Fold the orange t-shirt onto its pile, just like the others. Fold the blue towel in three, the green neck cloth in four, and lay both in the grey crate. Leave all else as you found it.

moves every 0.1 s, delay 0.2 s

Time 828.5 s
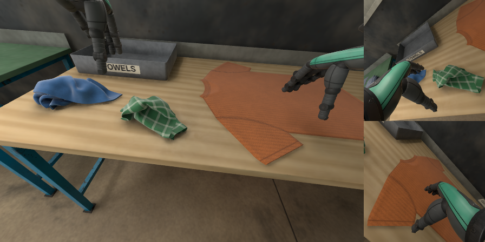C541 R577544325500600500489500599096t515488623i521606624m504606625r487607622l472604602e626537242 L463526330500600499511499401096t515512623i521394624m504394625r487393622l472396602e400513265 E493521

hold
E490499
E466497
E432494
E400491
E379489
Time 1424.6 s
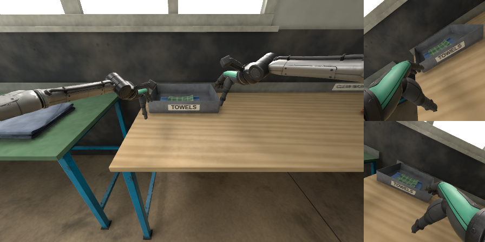C532 R540554395469590530502469595096t515488623i521606624m504606625r488607622l473601604e591512282 L460575401514596525499525403096t515512623i522394624m504394625r487393621l472396602e415527290 E500520

hold
E497499
E479498
E449495
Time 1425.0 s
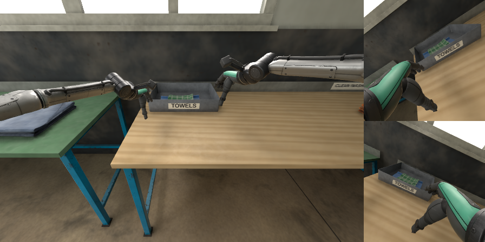C532 R540555394469590530502469595096t515488623i521606624m504606625r488607622l473601604e591512280 L460576401514596525499525403096t515512623i522394624m504394625r487393621l472396602e415527289 E500520

E418492
E400491
E402491
E424493
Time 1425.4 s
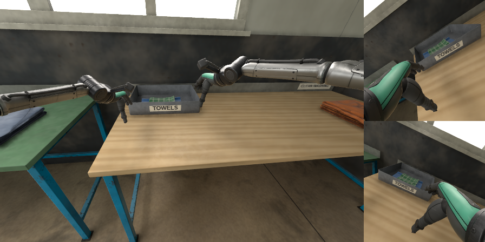C530 R502555399463590522481469593096t515488623i521606624m504606625r488607622l473601604e577513299 L423576388508596527520525405096t515512623i522394624m504394625r487393621l472396602e403528269 E487519

hold
hold
hold
hold
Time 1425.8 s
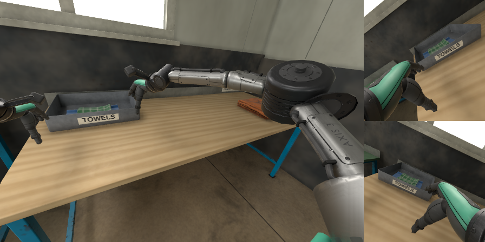C527 R452556392458590510454469583096t515488623i521606624m504606625r488607622l473601604e553514319 L380577358500596528547525415096t515512623i522394624m504394625r487393621l472396602e396529239 E470517

hold
hold
hold
hold
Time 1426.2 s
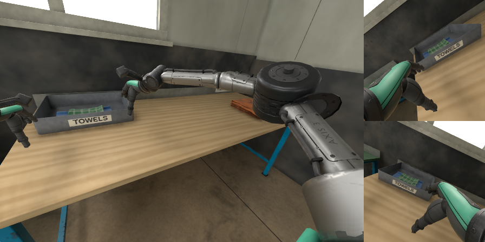C527 R448556391458590509452469582096t515488623i521606624m504606625r488607622l473601604e551514320 L377577355500596528549525416096t515512623i522394624m504394625r487393621l472396602e396529236 E468517

hold
hold
hold
hold
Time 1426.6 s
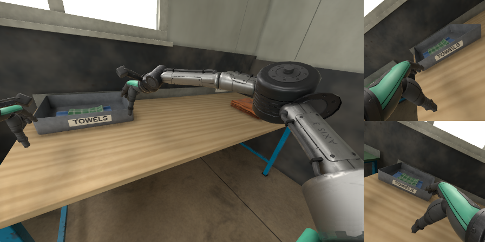C527 R448556391458590509452469582096t515488623i521606624m504606625r488607622l473601604e551514320 L377577355500596528549525416096t515512623i522394624m504394625r487393621l472396602e396529236 E468517

hold
hold
hold
hold
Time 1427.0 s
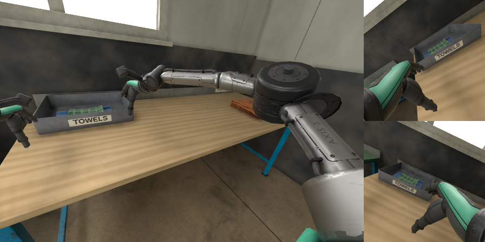C527 R448556391458590509452469582096t515488623i521606624m504606625r488607622l473601604e551514320 L377577355500596528549525416096t515512623i522394624m504394625r487393621l472396602e396529236 E468517

done
